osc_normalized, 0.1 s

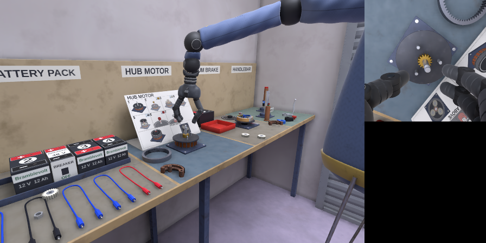R 818 202 149, 10 6 -99, 57 81 10, 49, tips 0 -36 176, 15 35 178, -15 35 178. Base. Camera -87 535 386, 92 -31 -25, -32 -95 -2

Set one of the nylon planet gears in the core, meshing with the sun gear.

[0.007, -0.135, 0.035, 0.029, -0.084, 0.047, 0.34, 0.000, 0.000, 0.000, 0.000, 0.000, 0.000, 0.000, 0.000, 0.000, 0.000, 0.000, 0.000]
